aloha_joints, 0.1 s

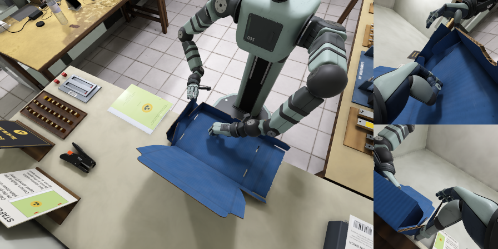R joints 15 49 107 106 -54 -23 -137, 447 -111 868, 80 56 -21, 18 12 98, 81, tips 12 -15 101, 18 89 104, 3 90 105, -11 91 102. L joints 109 16 11 99 -40 4 -76, 500 43 812, 16 -32 -94, -40 85 -35, 0, tips 18 -37 68, 15 -39 103, 5 -36 63, -9 -34 56. Torso joints 690. Base. Camera 847 233 1606, -34 -35 -87, -63 77 -6
[1.898, 0.273, 0.198, 1.725, -0.702, 0.078, -1.330, 0.00, 0.018, -0.037, 0.068, 0.015, -0.039, 0.103, 0.005, -0.036, 0.063, -0.009, -0.034, 0.056, 0.257, 0.861, 1.867, 1.858, -0.941, -0.406, -2.397, 1.00, 0.012, -0.015, 0.101, 0.018, 0.089, 0.104, 0.003, 0.090, 0.105, -0.011, 0.091, 0.102, 0.690, 0.000, 0.000, 0.000]

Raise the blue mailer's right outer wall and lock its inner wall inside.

[1.859, 0.260, 0.200, 1.695, -0.687, 0.081, -1.330, 0.00, 0.018, -0.037, 0.068, 0.012, -0.054, 0.107, 0.005, -0.037, 0.063, -0.009, -0.033, 0.056, 0.314, 0.929, 1.881, 1.908, -0.793, -0.378, -2.352, 0.93, 0.012, -0.004, 0.105, 0.018, 0.089, 0.104, 0.003, 0.090, 0.105, -0.010, 0.090, 0.102, 0.689, 0.000, 0.000, 0.000]
